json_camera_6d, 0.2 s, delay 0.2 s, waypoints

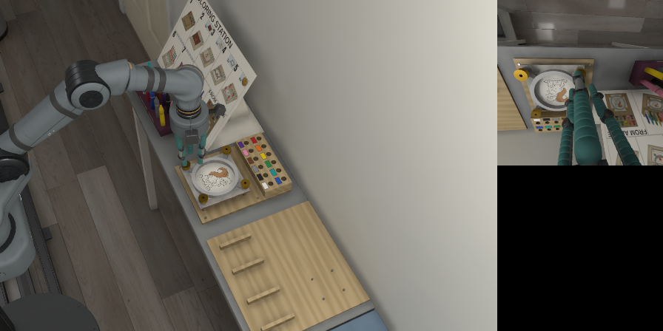R -160 -24 1692, -4 59 81, -94 -30 18, 36. Base. Camera 2295, 4 -59 -81
{"arm": {"position": [-0.160, -0.024, 1.692], "rotation": [-0.349, 0.747, -0.566, -0.936, -0.305, 0.176], "gripper": 0.036}, "base": [0.000, 0.000, 0.000]}

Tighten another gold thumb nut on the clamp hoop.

{"arm": {"position": [-0.140, -0.032, 1.698], "rotation": [0.484, 0.716, -0.503, -0.874, 0.379, -0.303], "gripper": 0.036}, "base": [0.000, -0.001, 0.000]}
